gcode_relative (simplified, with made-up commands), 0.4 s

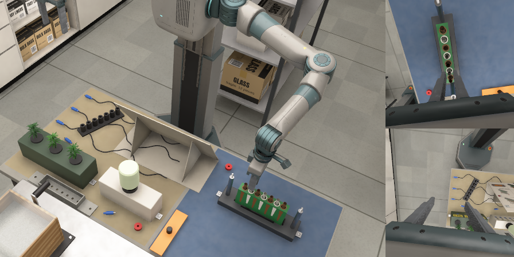R 495 -322 439, 0 0 -100, 0 100 0, 90. L 518 628 169, 1 0 -100, 100 5 1, 21. Base. Camera 1415 825 1414, -59 -31 -74, -54 84 7

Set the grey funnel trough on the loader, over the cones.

T2 G91 G1 X0.0 Y0.5 Z10.7
